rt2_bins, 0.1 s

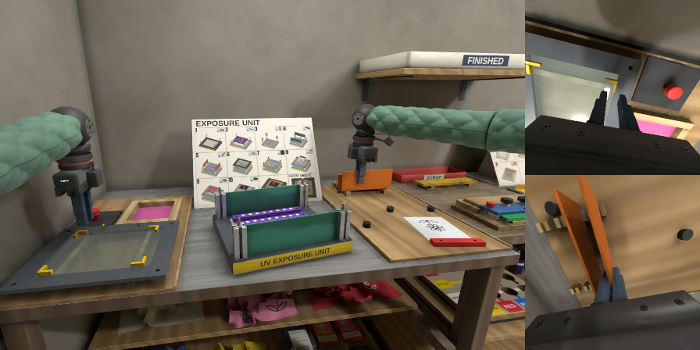R 803 -639 65, 0 0 -100, -91 41 0, 3. L 949 162 74, 0 1 -100, 91 -41 0, 20. Base. Camera 213 161 353, 80 -54 -28, -56 -83 0

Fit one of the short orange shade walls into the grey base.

0 127 131 140 128 128 128 254 128 128 128 128 128 128 208 128 128 128
